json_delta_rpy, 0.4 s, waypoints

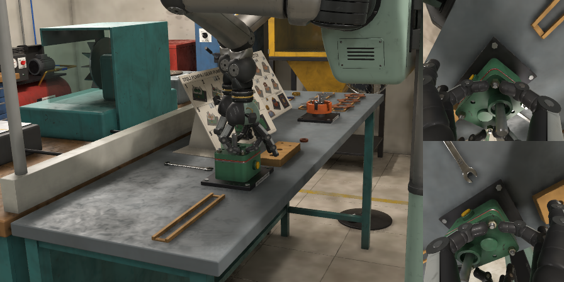R 460 -106 92, 0 -1 -100, -45 -89 0, 14, tips 0 -17 129, 23 86 141, 0 14 130, -23 81 143. L 389 -8 91, 1 1 -100, 81 58 1, 14, tips 0 17 129, 23 -86 141, 0 -14 130, -23 -83 143. Base. Camera -187 1353 511, 43 -87 -25, -90 -43 -4

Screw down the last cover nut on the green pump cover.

{"right": {"position": {"x": 1.8, "y": 0.2, "z": 0.2}, "rotation": {"roll": 0.1, "pitch": 0.1, "yaw": 25.1}, "grip": 0.04, "thumb": {"thumb_x": 0.0, "thumb_y": 3.2, "thumb_z": -1.0}, "index": {"index_x": 0.0, "index_y": 16.6, "index_z": -11.8}, "middle": {"middle_x": 0.0, "middle_y": -2.9, "middle_z": -0.9}, "ring": {"ring_x": 0.0, "ring_y": 20.5, "ring_z": -13.6}}, "left": {"position": {"x": 1.7, "y": -0.9, "z": 0.5}, "rotation": {"roll": -0.5, "pitch": -0.4, "yaw": 24.9}, "grip": 0.02, "thumb": {"thumb_x": 0.0, "thumb_y": -6.5, "thumb_z": -2.5}, "index": {"index_x": 0.0, "index_y": -13.2, "index_z": -8.7}, "middle": {"middle_x": 0.0, "middle_y": 6.7, "middle_z": -3.0}, "ring": {"ring_x": 0.0, "ring_y": -16.4, "ring_z": -10.3}}, "base": {"forward": -0.1, "left": 0.0, "turn_left": 0.0}}
